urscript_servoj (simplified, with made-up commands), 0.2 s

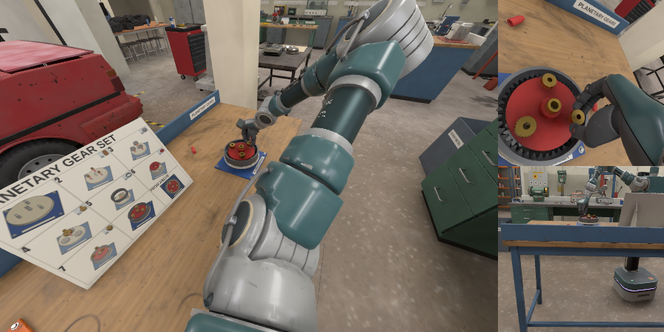R joints 38 132 -89 105 89 -11 38, 186 -669 931, 1 -1 -100, 67 -74 1, 19, tips 15 29 124, 24 63 125, 6 63 124, -9 41 58, -21 41 52. Torso joints 671. Base. Head -78 46. Camera 66 -84 1394, 14 -68 -72, -98 -21 0
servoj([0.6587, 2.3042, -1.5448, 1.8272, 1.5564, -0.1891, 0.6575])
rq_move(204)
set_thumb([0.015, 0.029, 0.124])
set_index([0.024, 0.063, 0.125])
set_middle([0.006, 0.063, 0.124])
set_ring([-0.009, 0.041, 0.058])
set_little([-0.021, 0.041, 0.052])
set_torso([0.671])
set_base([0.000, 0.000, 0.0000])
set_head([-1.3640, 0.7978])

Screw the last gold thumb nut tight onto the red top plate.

servoj([0.7006, 2.2999, -1.5278, 1.8609, 1.2314, -0.3104, 1.0700])
rq_move(244)
set_thumb([0.017, 0.043, 0.120])
set_index([0.023, 0.059, 0.124])
set_middle([0.006, 0.059, 0.123])
set_ring([-0.010, 0.042, 0.057])
set_torso([0.672])
set_head([-1.3626, 0.7979])
